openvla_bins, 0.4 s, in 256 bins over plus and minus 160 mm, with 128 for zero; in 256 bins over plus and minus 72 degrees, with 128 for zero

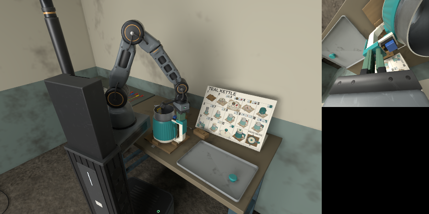R 113 59 995, 6 88 47, -35 -43 83, 8. Base. Camera 736, -6 -88 -47

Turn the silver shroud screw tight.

128 127 128 128 128 128 62 128 128 128
